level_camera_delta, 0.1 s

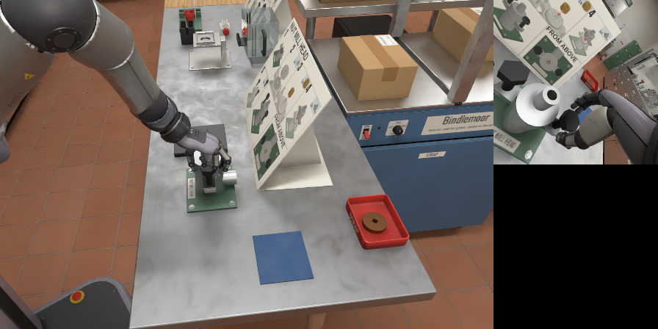R -91 565 603, 0 100 0, 100 0 -2, 46, tips 13 10 105, 20 68 105, 5 69 105, -8 34 55. Base. Camera 1491, -1 68 73, 100 1 0

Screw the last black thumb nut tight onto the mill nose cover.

R500499500500459500499t501500500i500500500m500500500r500500499 B500500500
